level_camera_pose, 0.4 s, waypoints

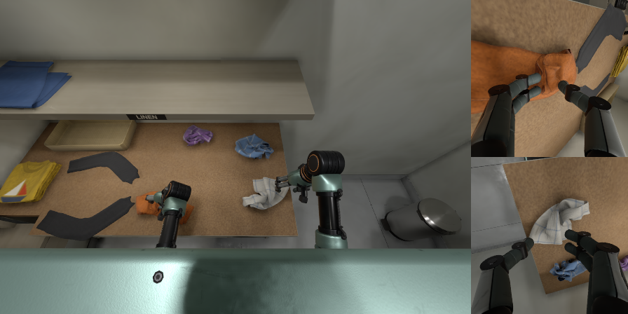R 201 646 260, -17 98 8, -98 -18 9, 49, tips 0 -34 146, 12 32 146, -12 32 146. L -342 766 240, -61 78 9, -78 -62 11, 26, tips 0 22 145, 12 -21 146, -12 -21 146. Base. Head 0 58. Camera 1618, 0 85 53, 100 0 0
R550662315483598508402482509049t500500500i500500500m500500500 L414692310439578509422438511026t500500500i500500500m500500500 B500500500 E500500

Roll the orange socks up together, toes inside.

R550661315m500501500 L414686310476597503404476514026t500501500i500499500
